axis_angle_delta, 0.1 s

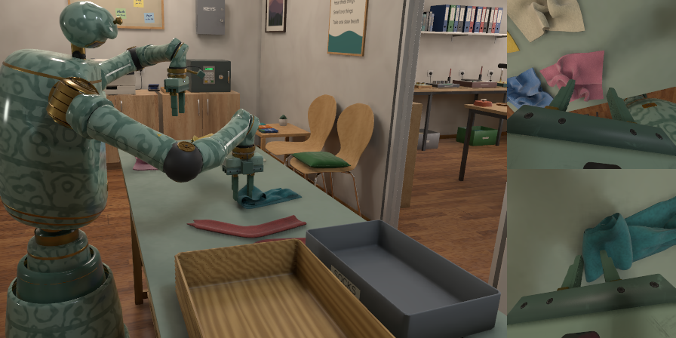R 532 -222 27, 1 2 -100, 100 5 1, 32. L 419 206 211, 1 0 -100, -50 -87 -1, 60. Base. Camera 153 -1426 469, 31 91 -28, 95 -32 2

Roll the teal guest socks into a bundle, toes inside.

right position: -0.2 0.0 -0.4; rotation: 0.40 0.92 -0.04 0.4; gripper: 2.9
left position: 0.0 0.0 0.0
base: 0.0 0.0 0.0
